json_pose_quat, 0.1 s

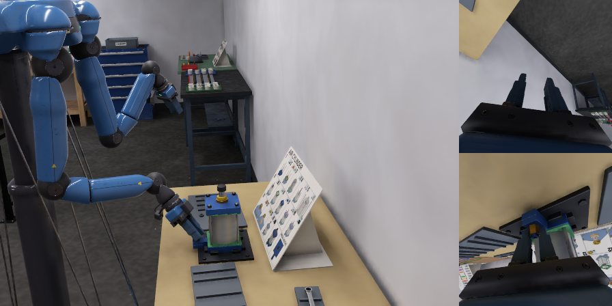R 463 -174 56, 60 -23 -77, 36 93 0, 18. L 383 467 335, 39 34 -86, -64 77 1, 37. Base. Camera 504 -1656 843, 5 95 -32, 100 -6 -3
{"right": {"position": [0.463, -0.174, 0.056], "rotation": [0.335, 0.170, 0.925, -0.063], "gripper": 0.018}, "left": {"position": [0.383, 0.467, 0.335], "rotation": [0.251, -0.329, 0.905, 0.094], "gripper": 0.037}, "base": [0.000, 0.000, 0.000]}

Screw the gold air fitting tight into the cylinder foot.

{"right": {"position": [0.462, -0.174, 0.055], "rotation": [0.316, 0.336, 0.879, -0.122], "gripper": 0.014}, "left": {"position": [0.382, 0.468, 0.334]}}
